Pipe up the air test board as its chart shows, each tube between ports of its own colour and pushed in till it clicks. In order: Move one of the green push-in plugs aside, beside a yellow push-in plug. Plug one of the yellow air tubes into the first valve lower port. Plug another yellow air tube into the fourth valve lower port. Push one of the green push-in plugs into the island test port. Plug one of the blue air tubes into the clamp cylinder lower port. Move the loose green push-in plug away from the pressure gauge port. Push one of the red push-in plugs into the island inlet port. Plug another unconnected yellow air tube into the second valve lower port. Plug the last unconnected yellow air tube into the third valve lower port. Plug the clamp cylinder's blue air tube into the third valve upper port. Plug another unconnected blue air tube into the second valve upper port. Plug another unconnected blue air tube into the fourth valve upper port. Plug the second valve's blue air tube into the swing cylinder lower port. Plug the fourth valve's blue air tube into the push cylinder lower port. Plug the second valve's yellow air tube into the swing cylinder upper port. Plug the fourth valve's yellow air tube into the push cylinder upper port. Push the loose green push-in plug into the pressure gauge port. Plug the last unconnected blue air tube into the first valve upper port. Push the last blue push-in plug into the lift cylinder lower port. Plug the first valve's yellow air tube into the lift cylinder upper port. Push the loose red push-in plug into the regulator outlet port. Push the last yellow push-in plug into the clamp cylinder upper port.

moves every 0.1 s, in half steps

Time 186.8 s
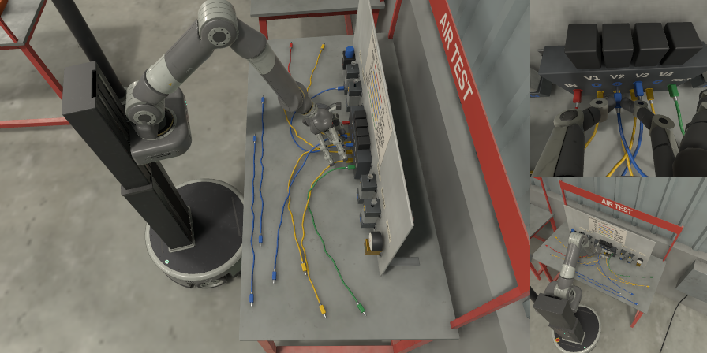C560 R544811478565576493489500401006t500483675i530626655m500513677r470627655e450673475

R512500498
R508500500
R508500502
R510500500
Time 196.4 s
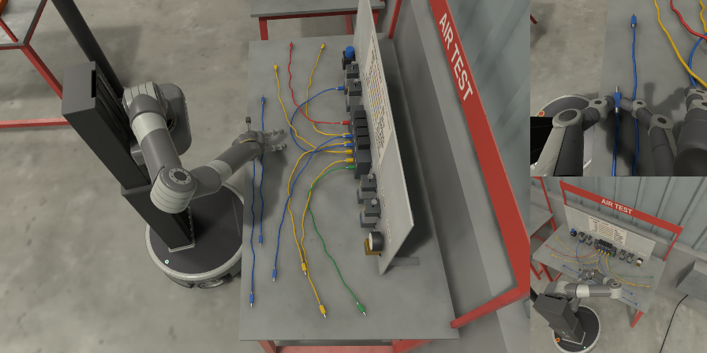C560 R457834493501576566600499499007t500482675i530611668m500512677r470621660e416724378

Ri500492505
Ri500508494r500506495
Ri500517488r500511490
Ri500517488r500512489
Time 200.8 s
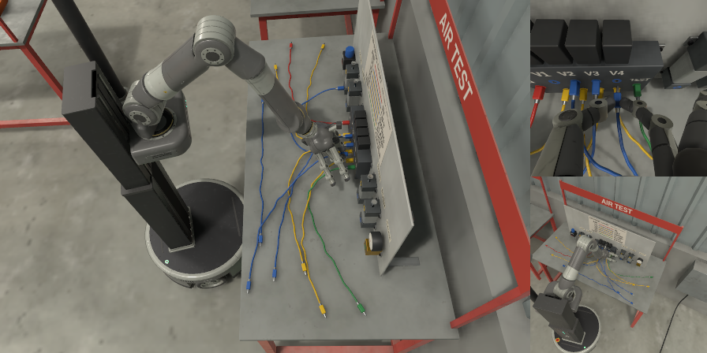C560 R541811458565576495493500400006t500482675i530627655m500512677r470627655e449672458

hold
hold
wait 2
R506500500
R512500502500502498500
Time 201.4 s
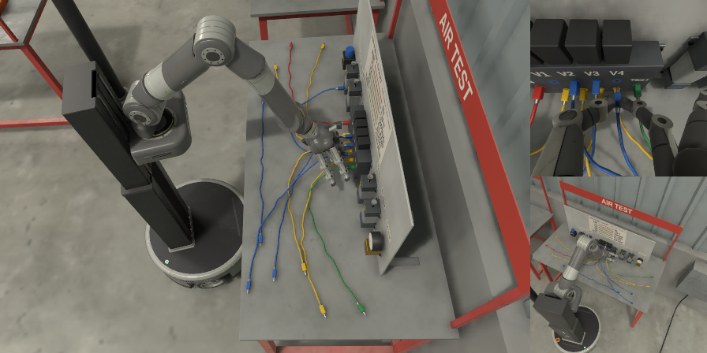C560 R542811458565576495493500400006t500482675i530627655m500512677r470627655e449672458

R514502502
R512502500
R510500498
R508498500
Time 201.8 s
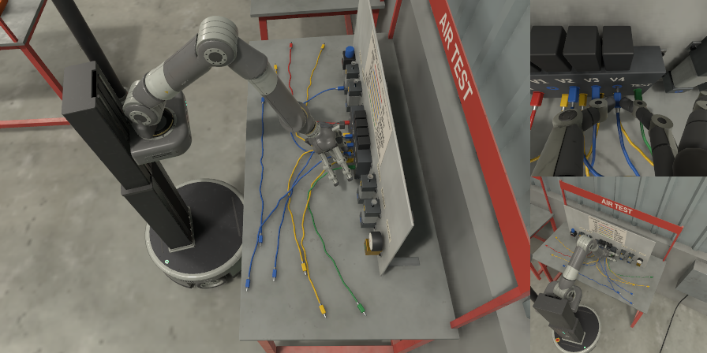C560 R545812458565575495492500400006t500482675i530627655m500512677r470627655e450674459

R508500500
R508502500
R508500500
hold
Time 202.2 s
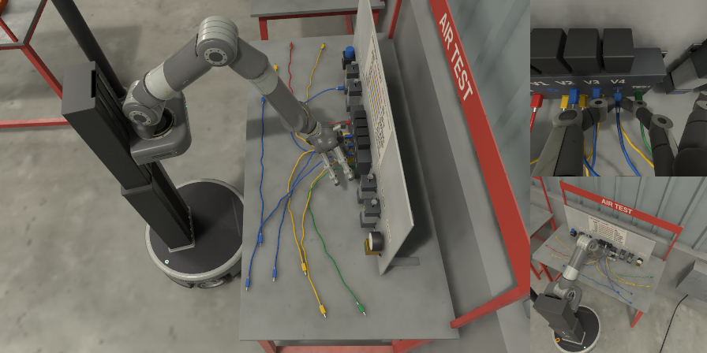C560 R545811458565575495492500400006t500482675i530627655m500512677r470627655e451674459

hold
R514502498
R520502498
R520502500
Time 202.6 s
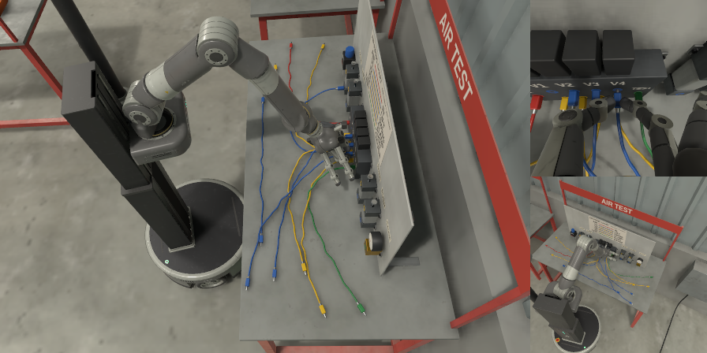C560 R546812458565576495492500400006t500482674i530627655m500512677r470627655e451674459

R524502498
R526504498
R526504498
R520502500
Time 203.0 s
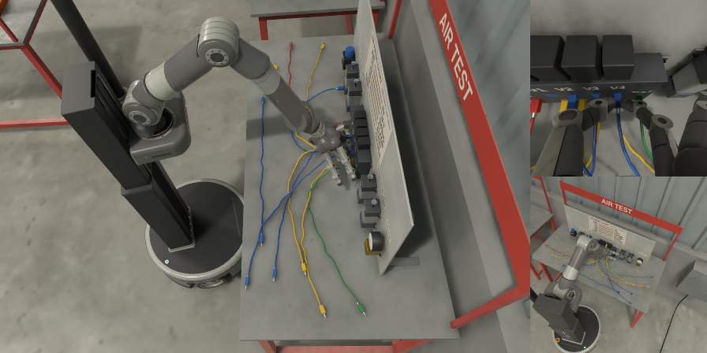C560 R548811458565576495492500400006t500483674i530627655m500512677r470627655e452675459

hold
hold
R516502500
R510502500
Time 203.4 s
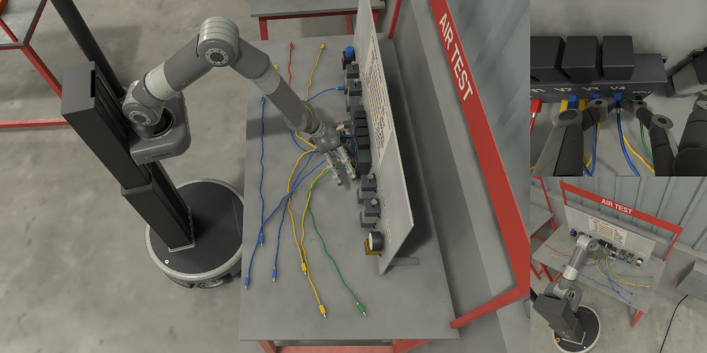C560 R548811458565576495492500400006t500483674i530627655m500512677r470627655e452675459

R504504500
R500504500
R498504500
R496504500
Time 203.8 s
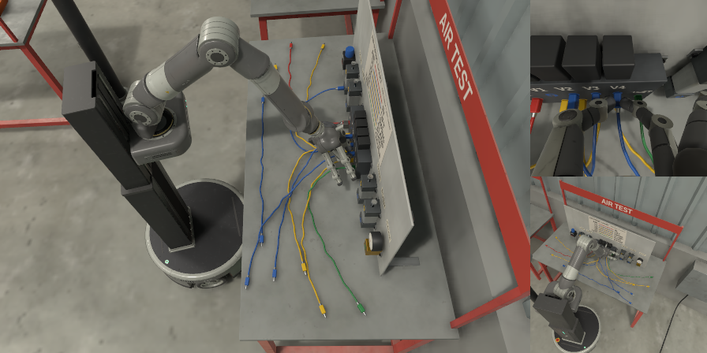C560 R548811458566575495492500400006t500483674i530627655m500512677r470627655e451675459

hold
hold
R500502500t500515494i500500499m500476489
Rt500501500m500499500
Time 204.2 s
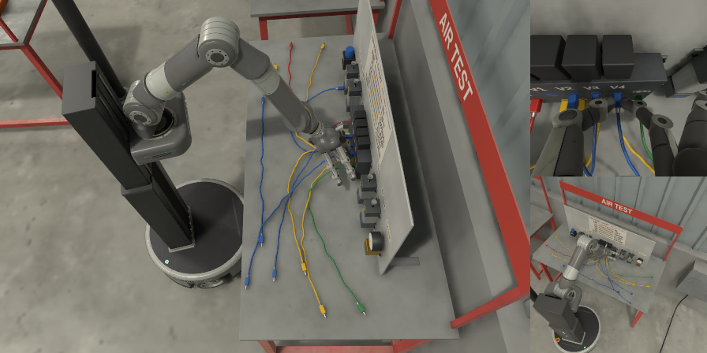C560 R548811458566575495492500400007t500482675i530625657m500512678r470627655e451675459

Rt500499500i500501499m500501500
R502500500t500497500m500502500
Rt500496499m500502499
R498496500
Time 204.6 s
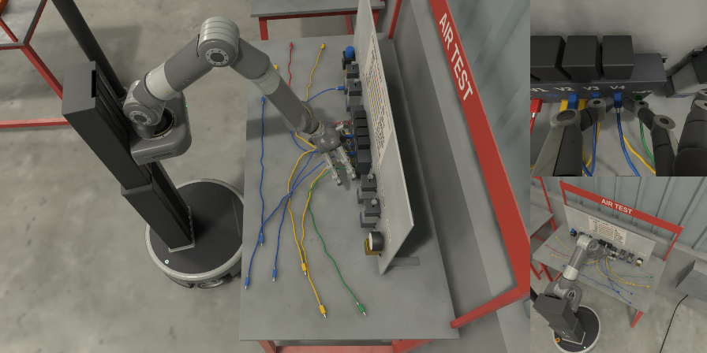C560 R548811458566575495492500400012t500480675i530625657m500515678r470627655e451675459

R488482498500504500500t500497500i500502498
R476468494500510500500m500501500
R460460482500516500500t500500501i500501499m500504501r500499501
R448460465500524500500
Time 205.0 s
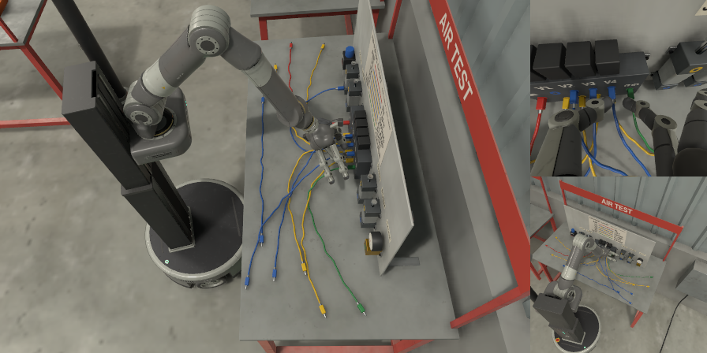C560 R541804455565575489482500402017t500477675i530624657m500518678r470626655e446669463

R445472447500532502500t500500501i500501499m500504500r500499501e463468548
R445486431500536502500i500501499m500502500r500499501e475482546
R447496425498536500500e486490536
R447502421498538500500e494496530
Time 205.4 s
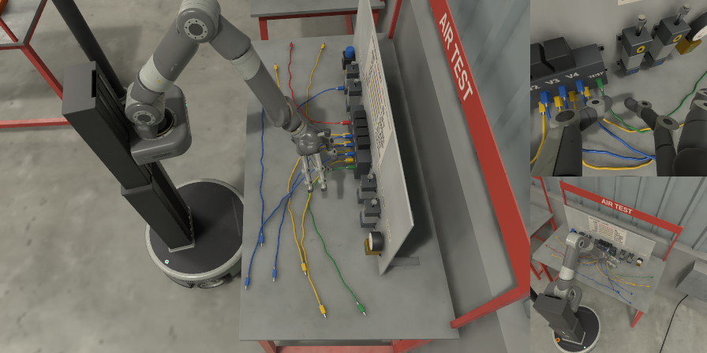C560 R528801439560575472457501410020t500477675i530624658m500520678r470625656e440663470

R445506417498538500500m500501500
R443506417498538502500
R443508417498538502500
R445510415498538500500
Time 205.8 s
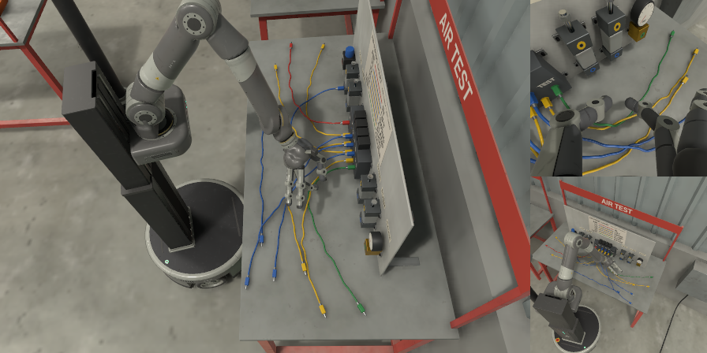C560 R515802421549575456433501426020t500477675i530624658m500521678r470625657e439663473

R443510415500540500500
R443510415500538502500
R443510415498538502500
R445510415498538500500
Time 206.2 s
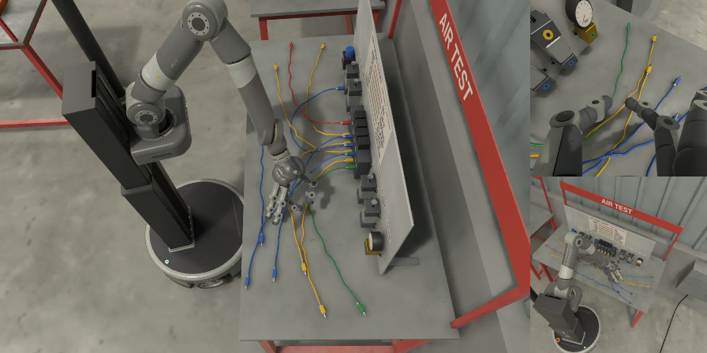C560 R502804402534576444414501448021t500477675i530624658m500521678r470625657e443666475

R447512417498538500500
R445518417498538502500
R447526419500536502500
R451530423500536502500
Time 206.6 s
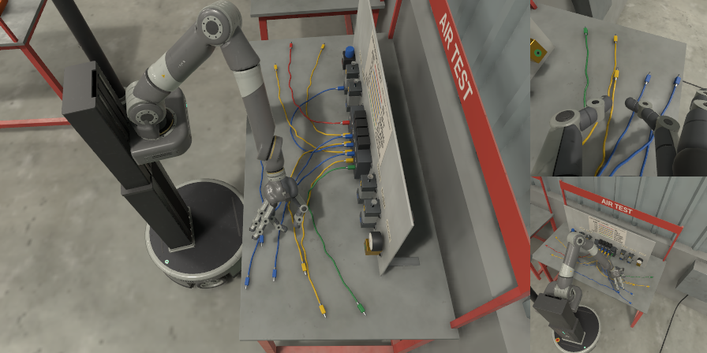C560 R489809383516576437403500475021t500477675i530624658m500521678r470625657e451674477

R459526438498528500500e550570535
R476520460496520500500e524530478
R472522464498518500500e513508450
R470526460500520502500e511504436
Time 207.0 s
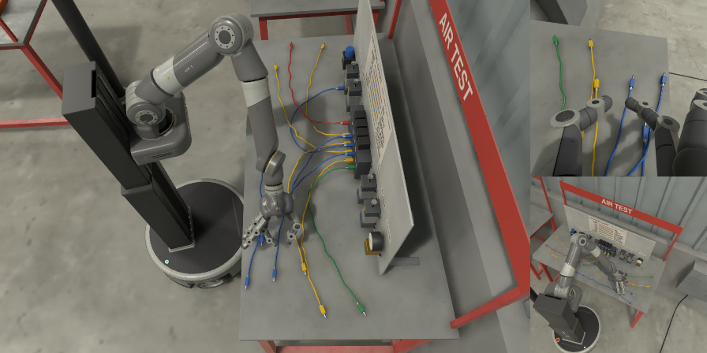C560 R483814373506575434400500491021t500477675i530624658m500521678r470625657e458683476

R473532458500524502500e509506424
R474540460500526500500e513518422
R478540466500522500500
R486534480502516500500
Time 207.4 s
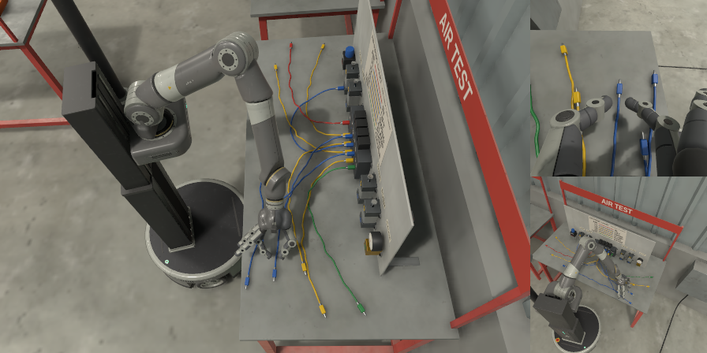C560 R477822365494575435400499509021t500477675i530624658m500521678r470625657e461687461

R494520494
R500506500500502498500
R500500500
hold
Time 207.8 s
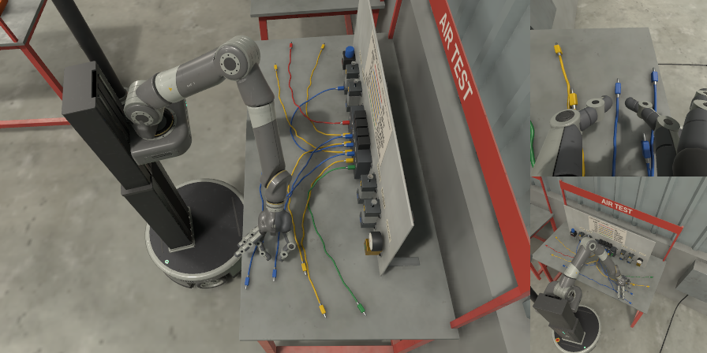C560 R477824364493576435401500511021t500477675i530624658m500521678r470625657e462689459

hold
R498506488
R498516474
R496526466500498500500
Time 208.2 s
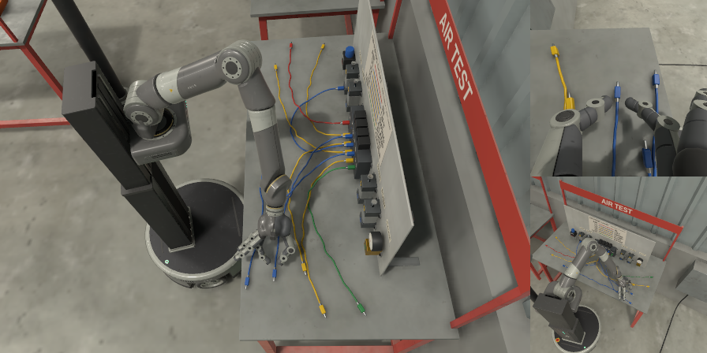C560 R477827360493576435401500511021t500477675i530624658m500521678r470625657e463691457

R496530468
R496532476
R500530484500498500500
R500522492
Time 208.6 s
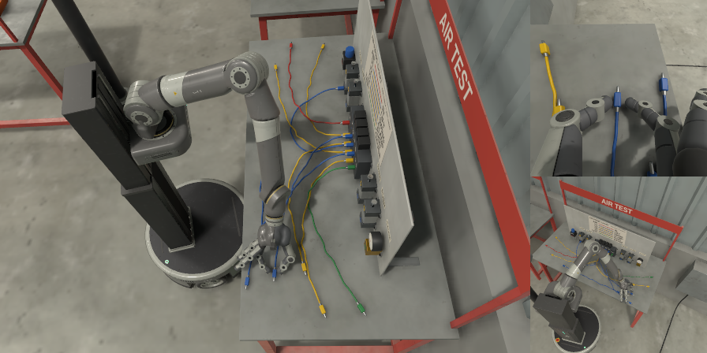C560 R476834356493576435400500510021t500477675i530624658m500521678r470625657e467700456

R500514498
R500508500
hold
Rt500499501
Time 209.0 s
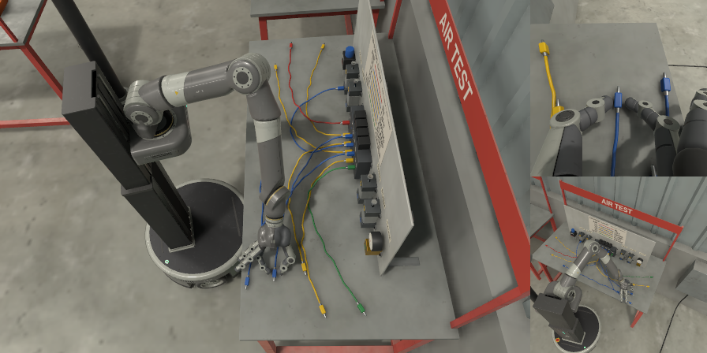C560 R476834355494575435400501510020t500478675i530624658m500521678r470625656e468702457

hold
Rt500501501i500501499m500497500
Rt500504501m500496500
Rm500496500
Rt500505500m500495500
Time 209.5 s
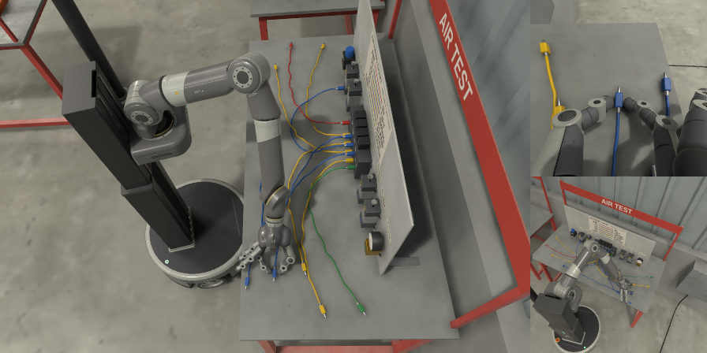C560 R476834355494575435400501509015t500480676i530623659m500518678r470625656e468702457

Rt500505500m500496500
Rt500506500m500495500
Rt500505498m500494498r500499501
Rt500516492i500499501m500476488r500494505
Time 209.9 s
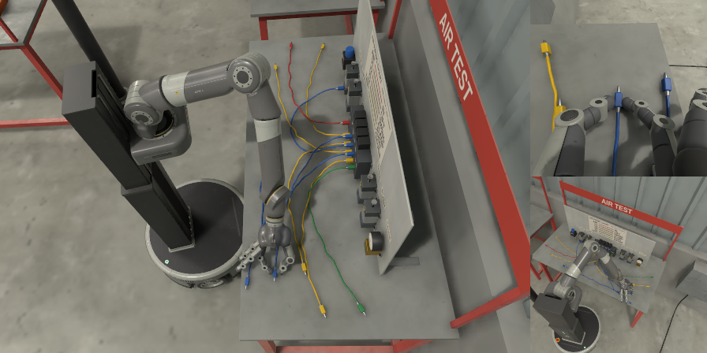C560 R477834355495575435400501509010t500482676i530623659m500515678r470625656e468702458

Rt500527486i500495504m500461477r500493506
Rt500530483i500492507m500457472r500493506
R498506500t500530484i500492507r500493506
Ri500492506r500492506
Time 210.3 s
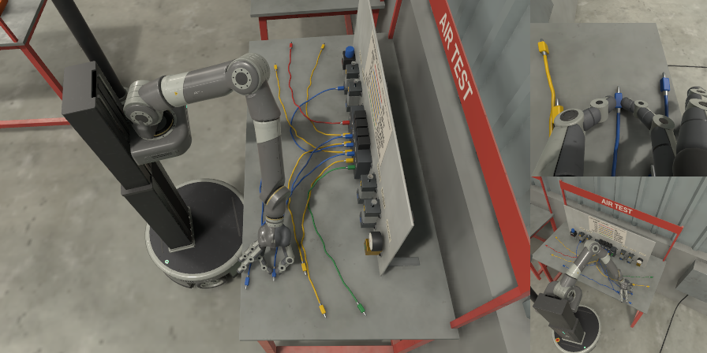C560 R476834355493576435400500510007t500484675i530615666m500514677r470622659e468702456

Rt500529485i500494505
Rr500492506
hold
Ri500507494r500505495
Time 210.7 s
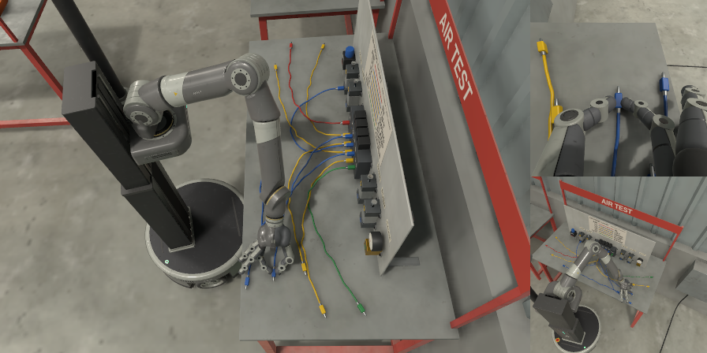C560 R476834355493576435400499510007t500484675i530609669m500514677r470621660e467701455

Ri500512490r500510491
Ri500514489r500511490
Ri500512491
Ri500507494r500498501
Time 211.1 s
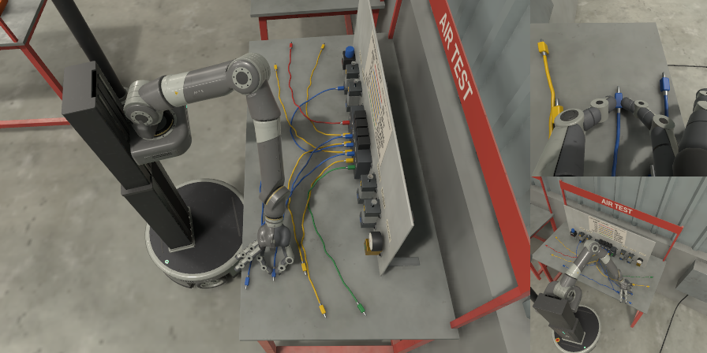C560 R476834355494576435400500510006t500484675i530625656m500514677r470631650e468702457

Rr500496504
Ri500502498r500498502
hold
hold
hold
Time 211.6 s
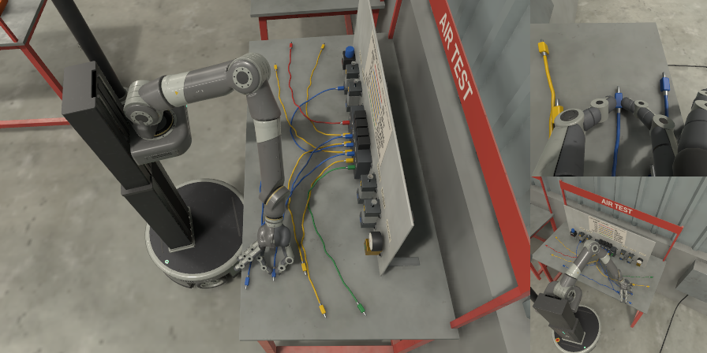C560 R476834355494576435400500510006t500484675i530625657m500514677r470626656e468702457

R504486502500496500500
R506466506500488500500
R512456516500482502500
R522454528500478502500e505518596
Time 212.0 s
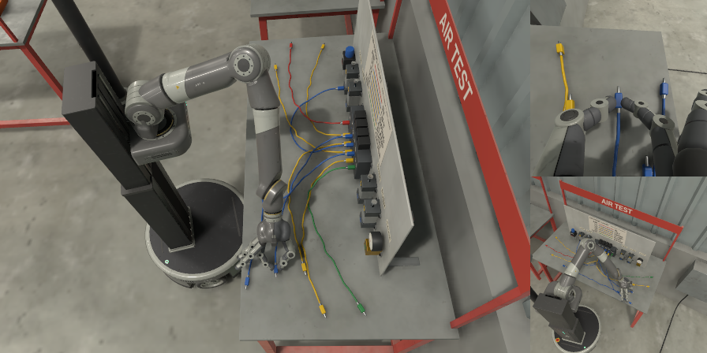C560 R478827358500576435400500499006t500484675i530625656m500514677r470626656e468702466

R534458538500474500500e505538618
R545462551500468500500e497544620
R551466557498464500500e491546608
R553472557498462500500
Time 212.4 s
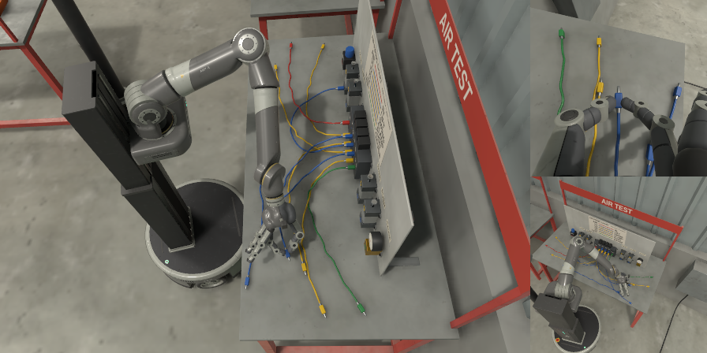C560 R489819369517576437403500474006t500484675i530625656m500514677r470626656e468710492

R553480555500462500500e485526568
R549486555500464500500e485520550
R549488553500464498500e487524544
R547492551500464498500e490526538
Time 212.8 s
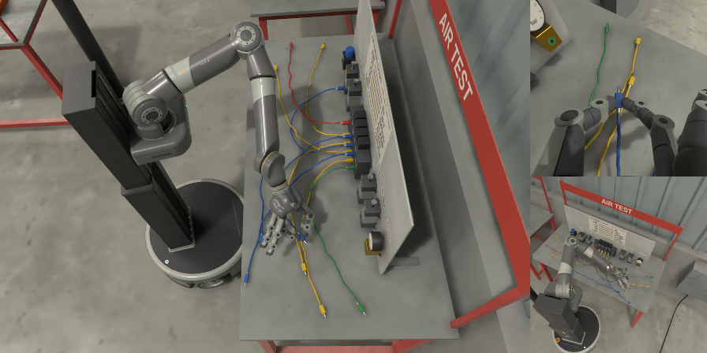C560 R501816382534576444415500448006t500484675i530625656m500514677r470626656e464715505

R547498551500462500500
R547498549500462500500
R547496549502464500500
R547496551502464500500
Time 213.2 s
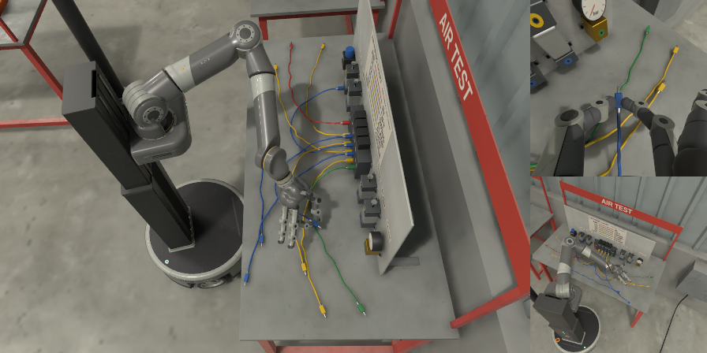C560 R512815393548576456433499426006t500484675i530625656m500514677r470626656e463719510

R547498551500462498500
R549498551500462498500
R549498553502464500500
R551500553502464500500
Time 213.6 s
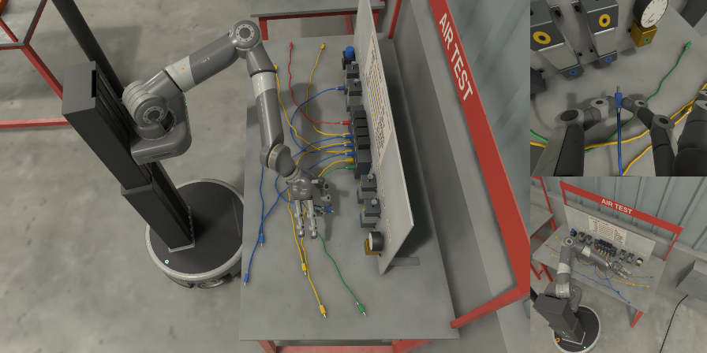C560 R524814405559576471457499410006t500484675i530625656m500514677r470626656e462720512

R553502553502462500500
R553506553502462500500
R551514547502466500500
R550526537500470500500
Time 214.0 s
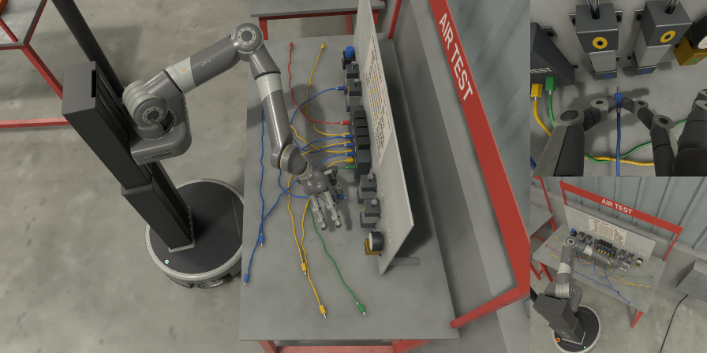C560 R536817417564576489483499401006t500484675i530625656m500514677r470626656e464720509

R540534524500476498500
R528536514502486498500
R514526504502492500500
hold
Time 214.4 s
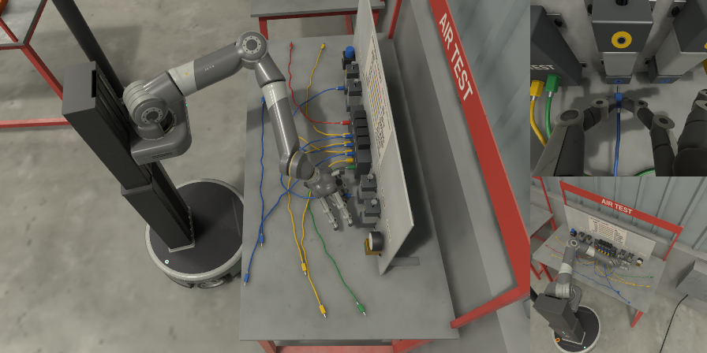C560 R541823420565576496494500400006t500484675i530625656m500514677r470626656e466726505

R500502500
Re498510508
hold
hold
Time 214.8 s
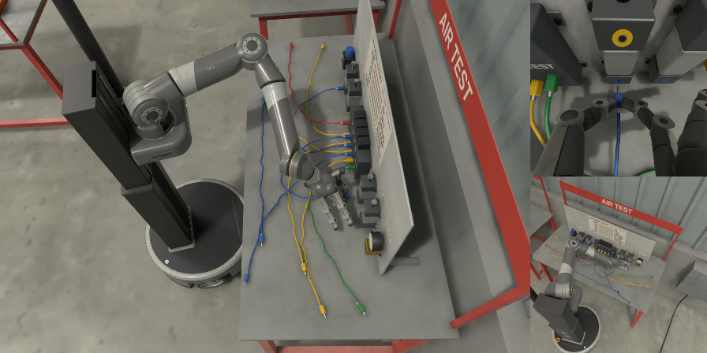C560 R541823420565576496494500400006t500484675i530625656m500514677r470626656e466727506

hold
hold
R506500498
R514500498
R514500500
